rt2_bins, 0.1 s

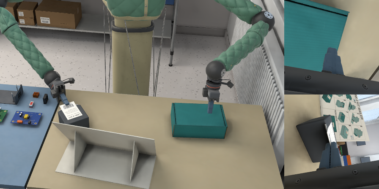R 636 -383 929, 90 43 -10, 9 4 100, 0. L 791 309 997, 23 -2 -97, 97 -10 23, 0. Base. Camera 2065 -174 2147, -77 9 -63, 9 100 4

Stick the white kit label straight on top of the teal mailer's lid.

0 126 127 129 128 128 128 255 128 128 128 128 128 128 255 128 128 128
